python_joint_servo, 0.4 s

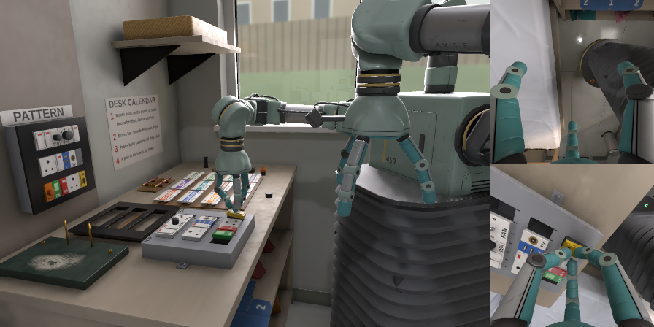R joints 95 34 -89 101 -123 113 61, 499 -150 87, 1 0 -100, -86 51 -1, 10, tips 0 -10 147, 11 6 146, -14 8 146. L joints 122 50 -92 124 -101 120 -56, 360 221 228, 0 0 -100, 0 -100 0, 142, tips 0 82 147, 71 -41 147, -71 -41 147. Torso joints 238. Base. Camera 666 627 398, -24 -94 -24, -97 26 -3
right.servo_j([1.653, 0.588, -1.553, 1.764, -2.152, 1.979, 1.061])
right.gripper.move(0.010)
right.move_thumb(0.000, -0.010, 0.147)
right.move_index(0.011, 0.006, 0.146)
right.move_middle(-0.014, 0.008, 0.146)
left.servo_j([2.128, 0.877, -1.609, 2.160, -1.771, 2.092, -0.974])
left.gripper.move(0.142)
left.move_thumb(0.000, 0.082, 0.147)
left.move_index(0.071, -0.041, 0.147)
left.move_middle(-0.071, -0.041, 0.147)
torso.move(0.238)
base.move(0.000, 0.000, 0.000)

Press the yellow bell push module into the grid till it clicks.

right.servo_j([1.652, 0.588, -1.553, 1.764, -2.152, 1.979, 1.062])
right.gripper.move(0.000)
right.move_thumb(0.000, -0.004, 0.147)
right.move_index(0.004, 0.002, 0.147)
right.move_middle(-0.008, 0.004, 0.147)
